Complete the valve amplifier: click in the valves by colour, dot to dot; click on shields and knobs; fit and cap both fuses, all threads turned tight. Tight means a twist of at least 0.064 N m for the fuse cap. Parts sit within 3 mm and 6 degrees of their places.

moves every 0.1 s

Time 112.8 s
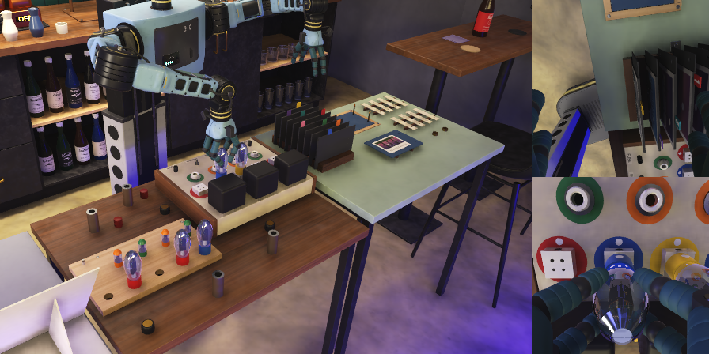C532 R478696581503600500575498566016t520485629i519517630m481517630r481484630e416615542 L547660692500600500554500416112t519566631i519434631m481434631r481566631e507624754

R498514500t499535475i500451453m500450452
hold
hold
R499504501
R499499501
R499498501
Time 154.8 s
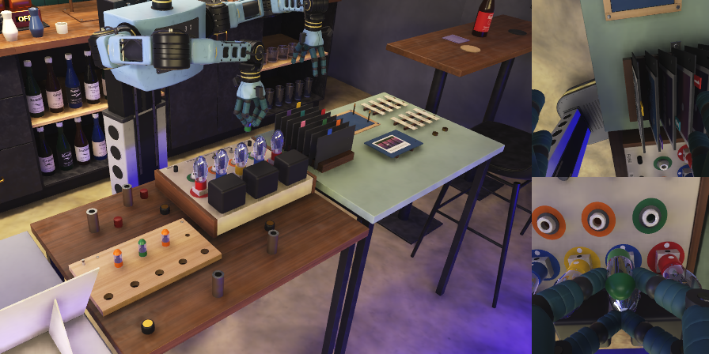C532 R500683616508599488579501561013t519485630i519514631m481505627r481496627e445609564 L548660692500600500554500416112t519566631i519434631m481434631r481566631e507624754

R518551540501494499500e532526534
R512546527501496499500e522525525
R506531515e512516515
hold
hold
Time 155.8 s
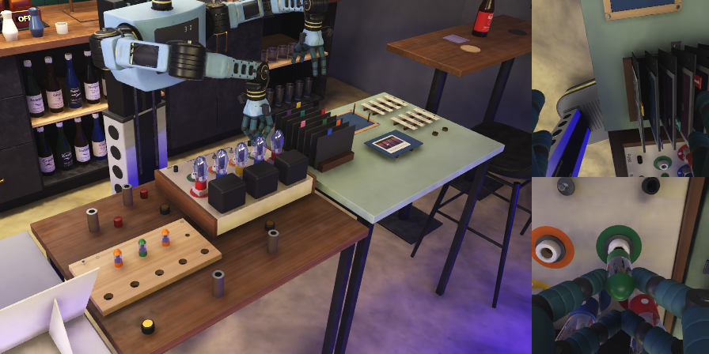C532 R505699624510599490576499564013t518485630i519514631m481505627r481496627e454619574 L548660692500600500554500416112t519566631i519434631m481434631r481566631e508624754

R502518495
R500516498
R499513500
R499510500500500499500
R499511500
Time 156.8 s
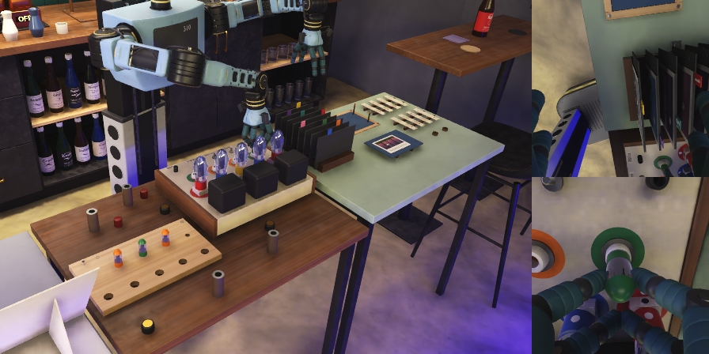C532 R506706623512599492576496564013t518485629i519514631m481505627r481496627e454624573 L547660692500600500554500416112t519566631i519434631m481434631r481566631e508624754

R499504500
R499499500500500499500
R499498500
hold
hold
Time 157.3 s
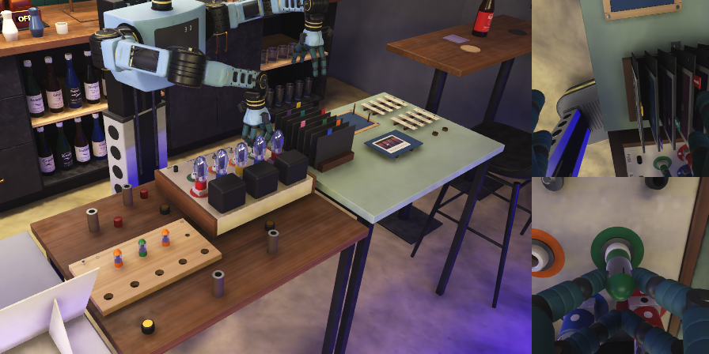C532 R506706623512599492576496565013t518485629i519514631m481505627r481496627e454624573 L548660692500600500554500416112t519566631i519434631m481434631r481566631e508624754

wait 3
Rt500518492i500471484m500479486r500521486
R499500501t499500500i500500499m500499500r500499500
Rt500498500i500502500m500502500r500498500
R499501500t500496500i500504500m500504500r500496500
Rt501492500i500509500m500513501r500487501
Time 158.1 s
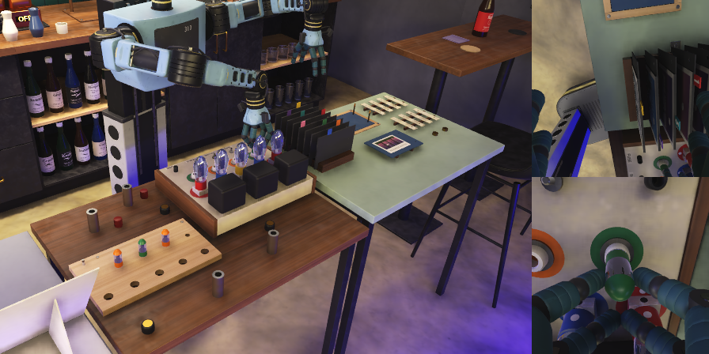C532 R506706624513599492576495565019t518482630i519517631m481508628r481493628e454623573 L548660692500600500554500416112t519566631i519434631m481434631r481566631e508624754

R498498500t501490501i500509500m500514502r500485502
R498488500t500493501i500506500m500513503r500486503
R496476500t500499501m500509502r500491502e497485497
R489460501e494474495
R480448500r500497501e488469489
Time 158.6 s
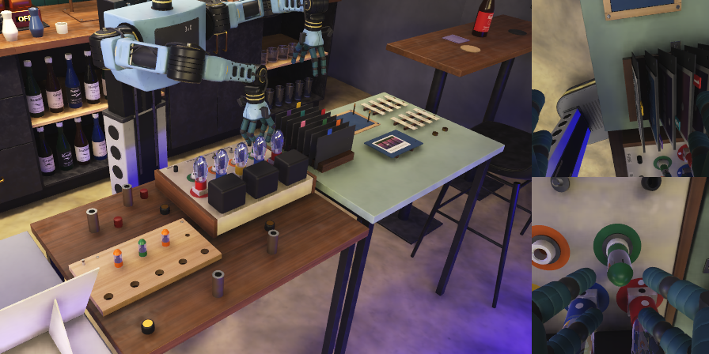C532 R506701624513599492576495565035t519474631i519525631m481523631r481477631e453619572 L548660692500600500554500416112t519566631i519434631m481434631r481566631e507624754

R471445486
R466449469499500501500m500501500
R465460451r500499500
R466471439
R467482432e444493460
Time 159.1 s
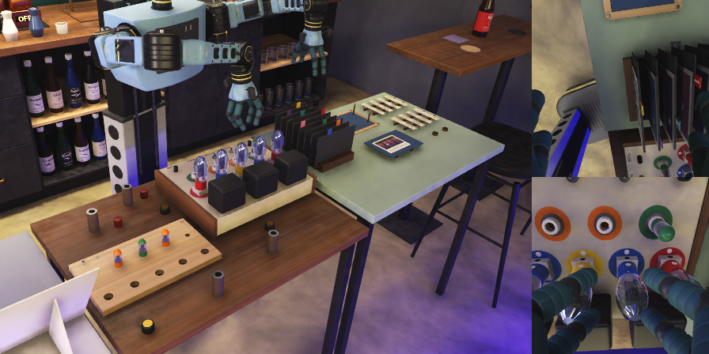C532 R493680610513599491576495565034t519475631i519525631m481525631r481475631e438608557 L548660692500600500554500416112t519566631i519434631m481434631r481566631e508624754

R469490429e441497464
R470496428499500502500
R471501427
R473505426
R474508426
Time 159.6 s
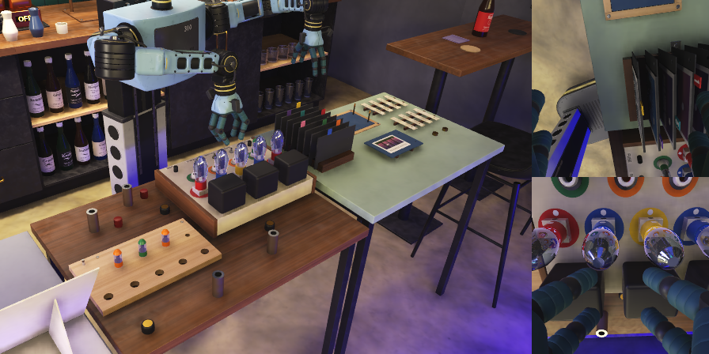C532 R483678579512599491576496565034t519475631i519525631m481525631r481475631e413610542 L548660692500600500554500416112t519566631i519434631m481434631r481566631e507624754

R474512426e451513490
R474515426e456512494
R475518427499500501500
R476521428
R477526430498500502500
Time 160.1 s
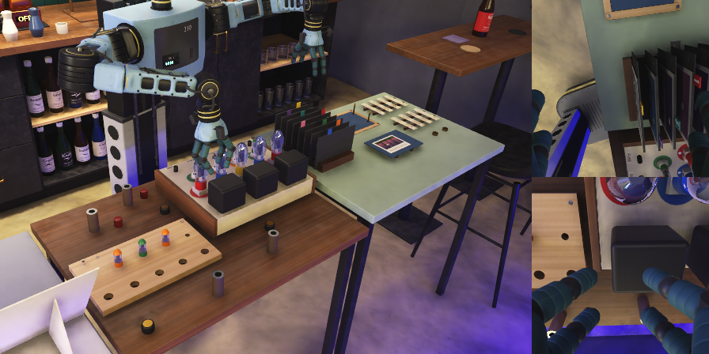C532 R475684548511599492576497565034t519475631i519525631m481525631r481475631e394616538 L547660692500600500554500416112t519566631i519434631m481434631r481566631e507624754

R477530433
R480531445
R484529458
R490520475
R494510488
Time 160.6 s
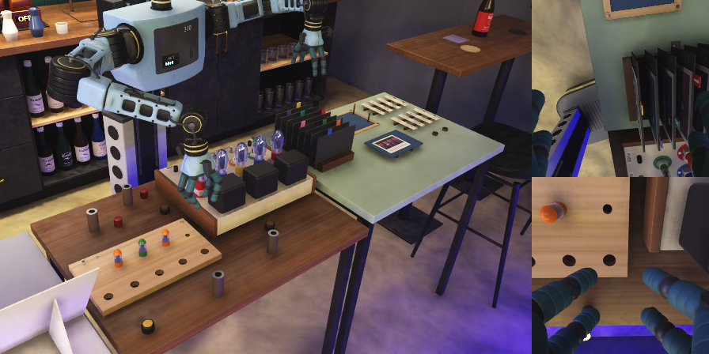C532 R469696526510599491576499565034t519475631i519525631m481525631r481475631e389622538 L547660692500600500554500416112t519566631i519434631m481434631r481566631e507624754

hold
hold
hold
R499500500
B492497500
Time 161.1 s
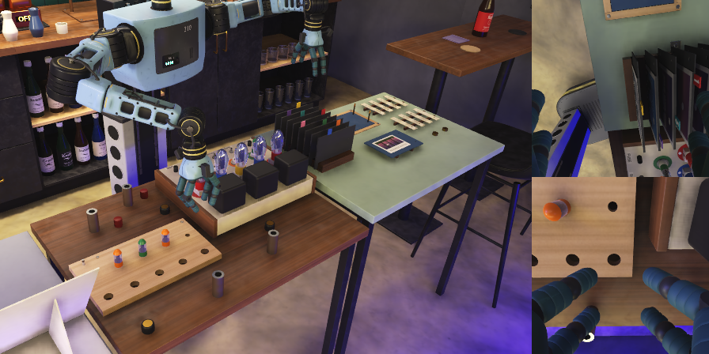C532 R468697525510599490576499565034t519475631i519525631m481525631r481475631e389622538 L547660692500600500554500416112t519566631i519434631m481434631r481566631e507624754

B480492500
B466486501
B456482501
B449479501
B447479501
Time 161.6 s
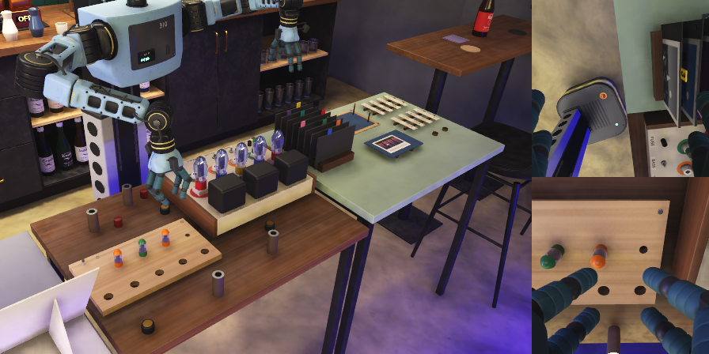C532 R444696531510599490576499565034t519475631i519525631m481525631r481475631e368622543 L523660698500600500554500416112t519566631i519434631m481434631r481566631e487624760

B450480501
B457483500
B468487500
B481492500
hold
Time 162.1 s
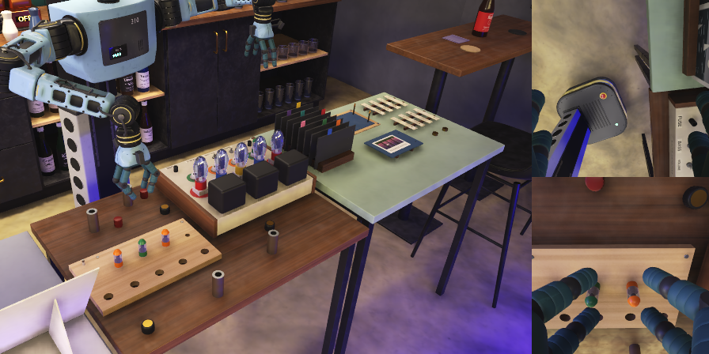C532 R425696535510599490576499565034t519475631i519525631m481525631r481475631e348622548 L504660703500600500554500416112t519566631i519434631m481434631r481566631e465624764

hold
hold
hold
hold
hold
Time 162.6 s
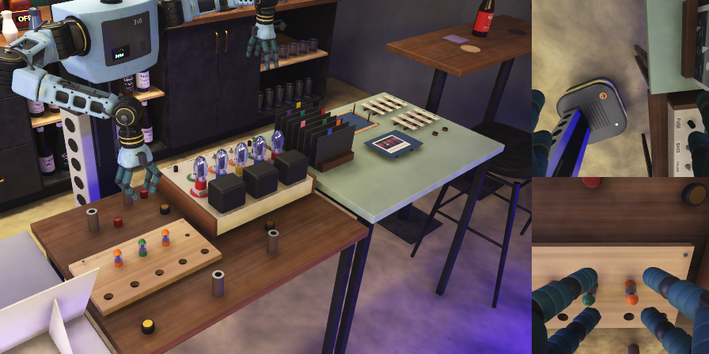C532 R427697535510599490576499565034t519475631i519525631m481525631r481475631e347622548 L506660702500600500554500416112t519566631i519434631m481434631r481566631e465624765

hold
hold
hold
hold
hold
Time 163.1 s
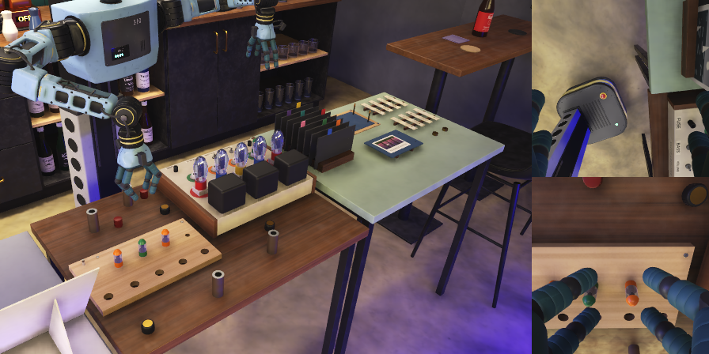C532 R427697535510599490576499565034t519475631i519525631m481525631r481475631e347622548 L506660702500600500554500416112t519566631i519434631m481434631r481566631e465624764

R499494494
R500492486
R503501472
R504514461
R504529456499501500500
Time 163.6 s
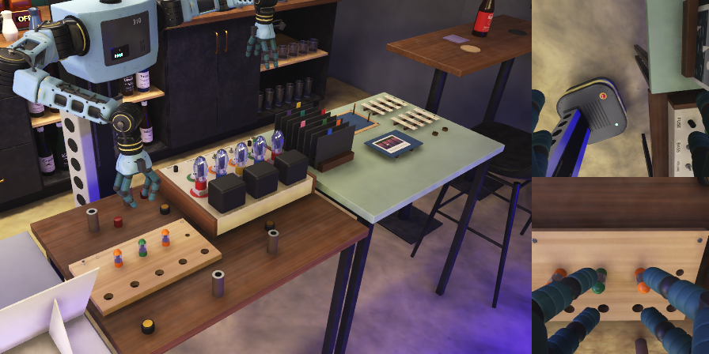C532 R428698525510599490576499565034t519475631i519525631m481525631r481475631e350622547 L506660702500600500554500416112t519566631i519434631m481434631r481566631e465624764

R503537457
R502537464
R501530472499500500500
R500519484
R500509493
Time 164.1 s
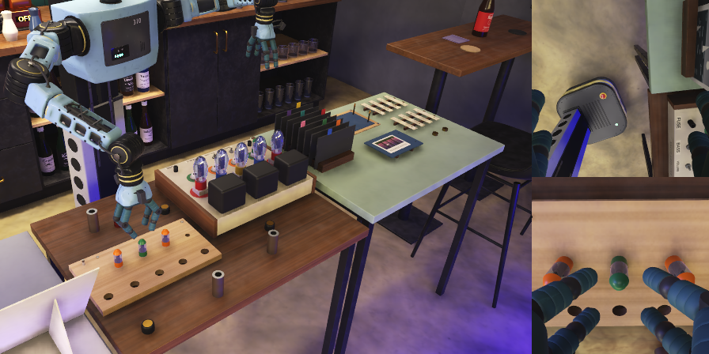C532 R430711512509599490576499565034t519475631i519525631m481525631r481475631e359629548 L506660702500600500554500416112t519566631i519434631m481434631r481566631e465624765

hold
hold
hold
R504503495
R508507489
R510515486
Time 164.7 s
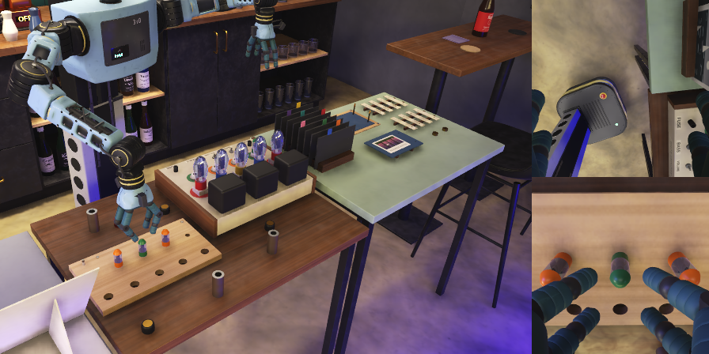C532 R431712511509599490576500565034t519475631i519525631m481525631r481475631e362630548 L505660702500600500554500416112t519566631i519434631m481434631r481566631e465624765

R510522487
R506525491
R503522495e517511505
R500514498
R499506500
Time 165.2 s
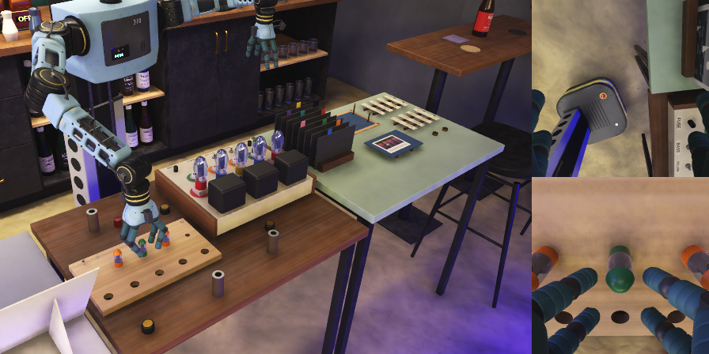C532 R434721507509599490576500565034t519475631i519525631m481525631r481475631e370635550 L506660702500600500554500416112t519566631i519434631m481434631r481566631e465624765

hold
hold
hold
R499500501t500512500i500488500m500489500r500512500
R499501501
Rt500512500i500488500m500488500r500512500
